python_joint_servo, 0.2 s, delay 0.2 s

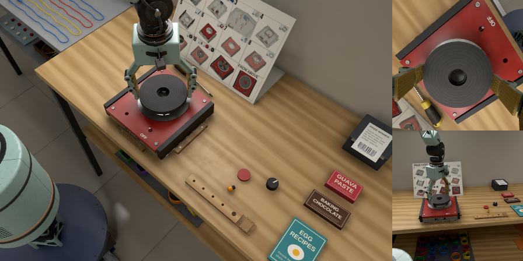R joints 76 24 126 1 30 -73, 168 -563 97, 1 0 -100, 7 100 0, 149. Torso joints 75. Base. Camera -534 -585 947, 54 -6 -84, -12 -99 0
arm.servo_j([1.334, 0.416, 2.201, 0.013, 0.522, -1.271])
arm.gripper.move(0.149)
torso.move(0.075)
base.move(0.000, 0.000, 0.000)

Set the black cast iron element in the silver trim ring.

arm.servo_j([1.334, 0.441, 2.215, 0.014, 0.483, -1.265])
arm.gripper.move(0.131)
